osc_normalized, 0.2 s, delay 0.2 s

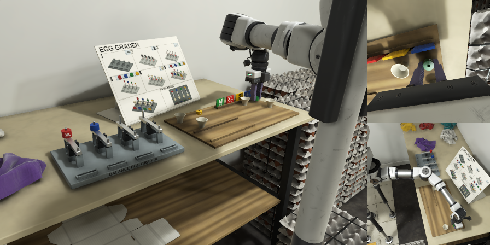R 826 -264 31, 0 0 -100, 26 -97 0, 25. Base. Camera -153 518 423, 84 -38 -39, -41 -91 1

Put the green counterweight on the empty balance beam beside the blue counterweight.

[-0.060, 0.260, 0.097, -0.013, -0.004, -0.016, 0.70, 0.000, 0.000, 0.000]
